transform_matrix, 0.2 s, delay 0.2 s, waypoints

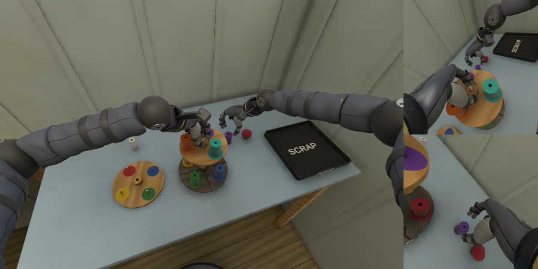R 652 -117 83, -6 6 -100, 73 68 0, 47, tips 15 16 125, 24 78 125, 7 78 125, -10 40 65, -21 39 60. L 496 -5 196, -10 -30 -95, -95 32 0, 23, tips 15 -27 124, 24 -64 125, 6 -66 125, -10 -40 59, -21 -40 54. Base. Head 0 48. Camera 129 0 630, 67 0 -74, 0 -100 0
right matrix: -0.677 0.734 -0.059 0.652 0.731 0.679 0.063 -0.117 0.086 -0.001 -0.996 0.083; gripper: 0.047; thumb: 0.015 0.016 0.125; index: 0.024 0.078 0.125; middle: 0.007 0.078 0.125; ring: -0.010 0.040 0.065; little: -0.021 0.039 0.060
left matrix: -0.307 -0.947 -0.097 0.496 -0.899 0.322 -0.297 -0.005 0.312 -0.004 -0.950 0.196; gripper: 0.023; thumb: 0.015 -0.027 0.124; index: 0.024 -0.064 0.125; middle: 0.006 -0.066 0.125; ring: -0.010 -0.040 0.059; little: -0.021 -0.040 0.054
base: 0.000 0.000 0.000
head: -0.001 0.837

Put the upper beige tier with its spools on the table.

right matrix: -0.662 0.734 -0.154 0.652 0.717 0.679 0.157 -0.118 0.220 -0.006 -0.975 0.093; index: 0.024 0.079 0.125; little: -0.021 0.039 0.059
left matrix: -0.309 -0.946 -0.100 0.498 -0.899 0.324 -0.296 -0.003 0.312 -0.002 -0.950 0.243; gripper: 0.007; thumb: 0.016 -0.046 0.118; index: 0.023 -0.055 0.122; middle: 0.006 -0.056 0.121; ring: -0.010 -0.041 0.057; little: -0.021 -0.041 0.052
